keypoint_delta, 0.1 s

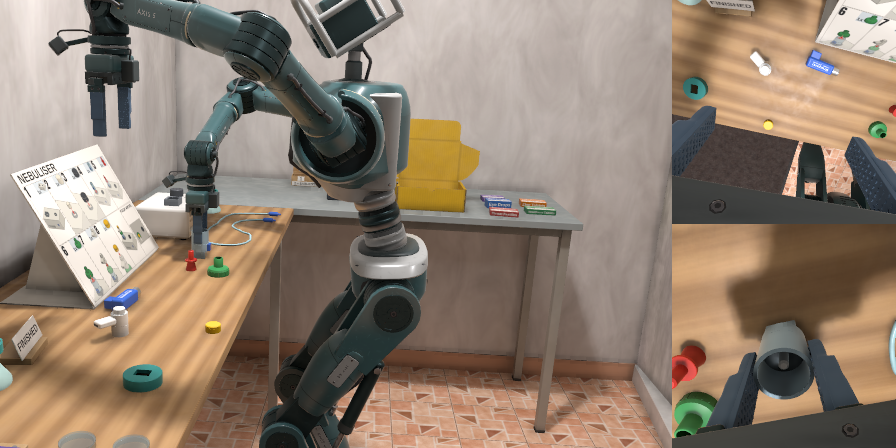R -318 467 1624, 0 100 0, 3 0 100, 41. L -385 147 1190, 0 100 0, 4 0 100, 110. Base. Camera 522, 1 25 97, 100 -4 0

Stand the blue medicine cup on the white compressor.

R500497500500500509500500491 B500500500
